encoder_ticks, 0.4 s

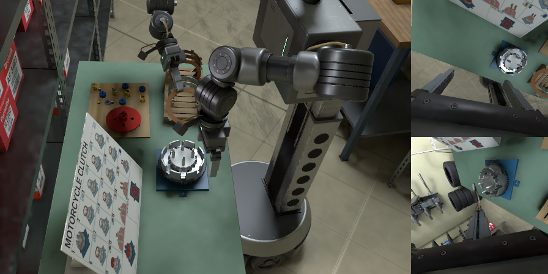R joints 101 24 -110 110 -16 15 0, 452 64 234, -16 82 -55, 2 -56 -83, 2. L joints -30 137 33 116 -64 31 149, 448 390 293, 0 0 -100, 0 -100 0, 110. Torso joints 778. Camera 695 1061 1151, -22 -63 -74, -97 23 9
3195,2322,801,3305,1864,2222,2044,2,1701,3603,2422,3370,1316,2401,3743,110,778

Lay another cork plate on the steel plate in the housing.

2984,2209,802,3085,2047,2304,1868,0,1700,3603,2423,3372,1317,2400,3746,110,780
